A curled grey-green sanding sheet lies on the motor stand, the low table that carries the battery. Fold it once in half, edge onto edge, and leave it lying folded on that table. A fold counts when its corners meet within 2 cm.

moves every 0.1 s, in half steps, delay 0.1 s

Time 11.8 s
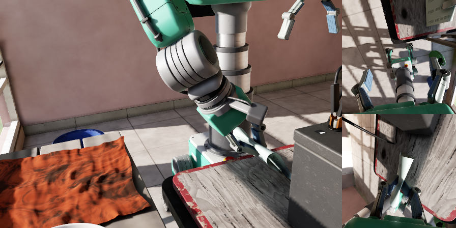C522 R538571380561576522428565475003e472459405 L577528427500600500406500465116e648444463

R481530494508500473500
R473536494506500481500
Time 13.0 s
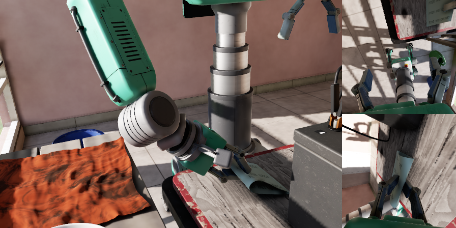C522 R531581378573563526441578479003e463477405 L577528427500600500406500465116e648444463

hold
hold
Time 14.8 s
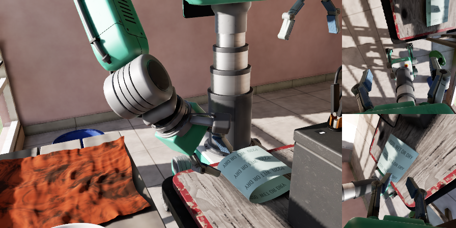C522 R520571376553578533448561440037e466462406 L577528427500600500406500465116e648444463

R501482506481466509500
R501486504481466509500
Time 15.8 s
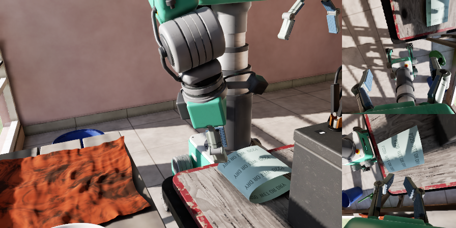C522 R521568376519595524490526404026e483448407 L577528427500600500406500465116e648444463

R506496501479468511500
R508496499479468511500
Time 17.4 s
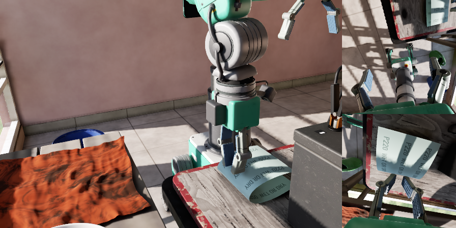C522 R527578376499600500536501407017e505450409 L577528427500600500406500465116e648444463

R500536502
R500526502500500500518
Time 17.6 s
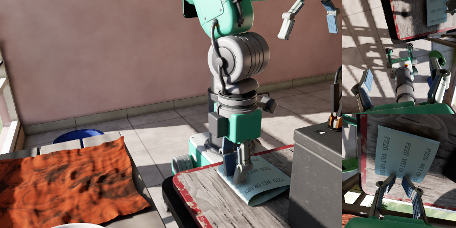C522 R528583376500600500536501407017e506454408 L577528427500600500406500465116e648444463

R500512502
hold
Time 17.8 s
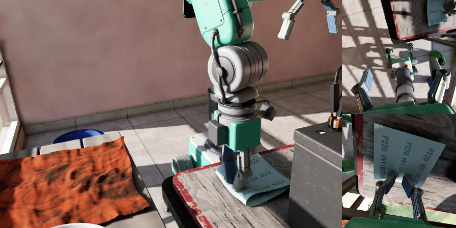C522 R528585376500600501536501407017e506455408 L577528427500600500406500465116e648444463

hold
hold
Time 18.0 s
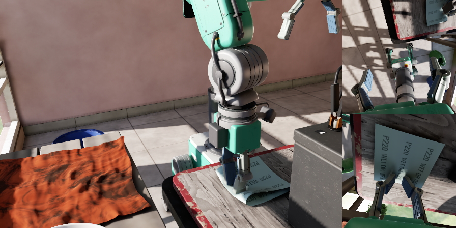C522 R528586376500600501536501407018e506455408 L577528427500600500406500465116e648444463

hold
R500498502498500500518
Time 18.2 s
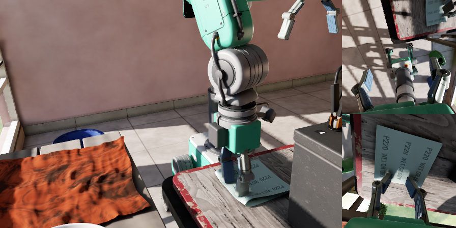C522 R528586376500600500536501407035e506455408 L577528427500600500406500465116e648444463

hold
hold
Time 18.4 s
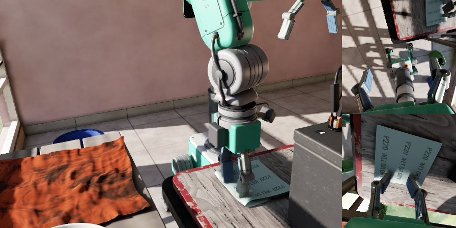C522 R527586376500600500536500407047e506455408 L577528427500600500406500465116e648444463

hold
R500498502500500500517
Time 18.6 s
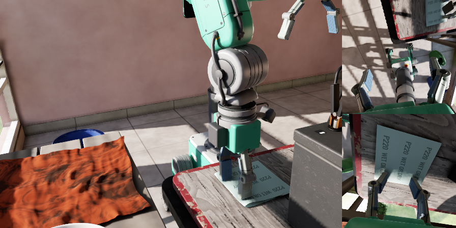C522 R527586376500600500536500407053e506455408 L577528427500600500406500465116e648444463

hold
hold
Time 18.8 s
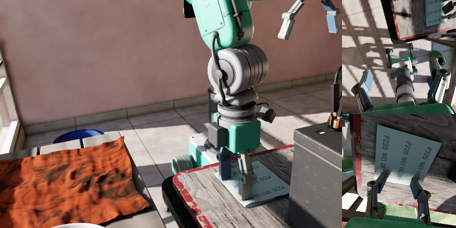C522 R527586376500600500536500407070e506455408 L577528427500600500406500465116e648444463

hold
R500498502500500500514
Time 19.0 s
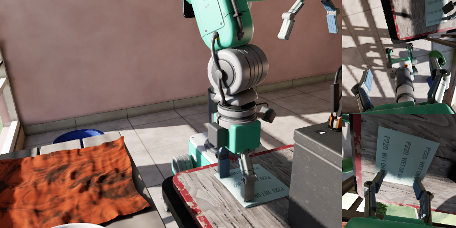C522 R527586376500600500536500407069e506455408 L577528427500600500406500465116e648444463

R500500502
hold
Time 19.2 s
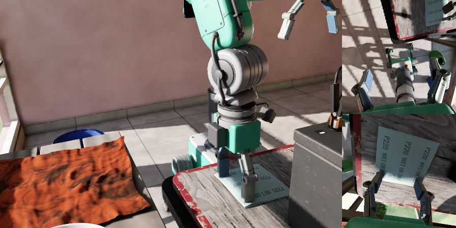C522 R527586376500600500536500407083e506455408 L577528427500600500406500465116e648444463

hold
hold
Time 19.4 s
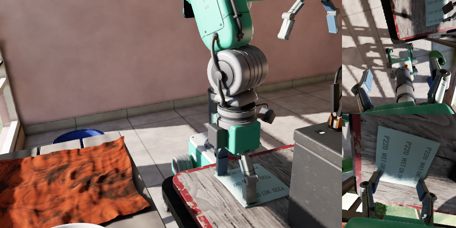C522 R527586376500600500536500407083e506455408 L577528427500600500406500465116e648444463

R502480502
R501462504500500500503
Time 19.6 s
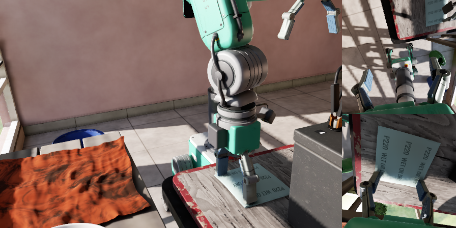C522 R527586376500600500536500407083e506455408 L577528427500600500406500465116e648444463

R499442506
R497428510500500500517
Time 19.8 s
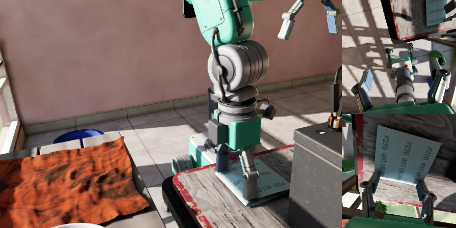C522 R527582376500600500536500407083e505450409 L577528427500600500406500465116e648444463

R495414521e491428523
R490408532500500500528
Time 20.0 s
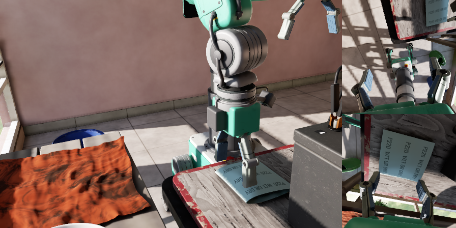C522 R527576377500600500536500407084e504446410 L577528427500600500406500465116e648444463

R489410538
R489420536500500502504
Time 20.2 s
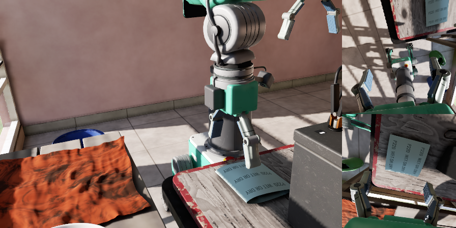C522 R526567380500600500537500407111e504437413 L577528427500600500406500465116e648444463

R492438527
R494456519
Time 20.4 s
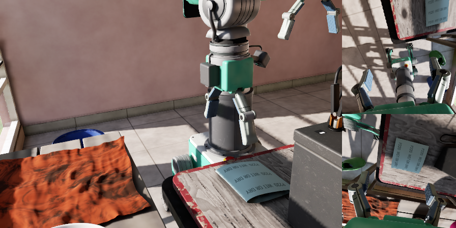C522 R525557384500600499537499407116e502427419 L577528427500600500406500465116e648444463

R497478510502500500500
hold
